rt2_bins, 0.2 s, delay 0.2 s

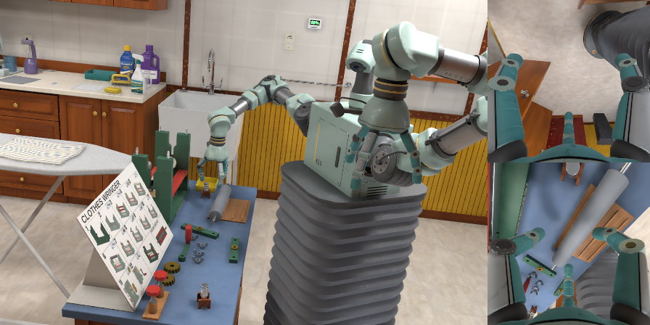R 266 -511 127, 0 -1 -100, -88 48 -1, 83, tips 0 -49 147, 43 24 147, -43 25 147. L 270 408 528, 0 0 -100, 0 -100 0, 142, tips 0 82 147, 71 -41 147, -71 -41 147. Base. Camera 848 1089 840, -38 -86 -35, -92 37 9

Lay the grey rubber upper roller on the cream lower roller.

0 126 129 124 128 128 128 107 128 128 128 128 128 128 128 128 128 128 128 128 128 128 128 0 128 128 128 128 128 128 128 128 128 128 128 128
